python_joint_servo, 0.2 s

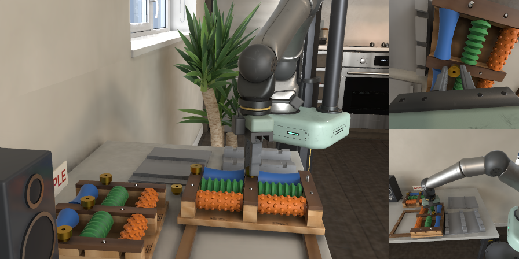R joints -39 52 -30 72 26 62 49, 629 242 92, 0 0 -100, 67 74 0, 26. Torso joints 478. Base. Camera 1411 676 409, -77 -58 -26, -61 80 2
arm.servo_j([-0.680, 0.912, -0.517, 1.265, 0.459, 1.084, 0.851])
arm.gripper.move(0.026)
torso.move(0.478)
base.move(0.000, 0.000, 0.000)

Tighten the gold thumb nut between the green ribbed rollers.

arm.servo_j([-0.695, 0.919, -0.547, 1.266, 0.487, 1.091, 0.993])
arm.gripper.move(0.000)
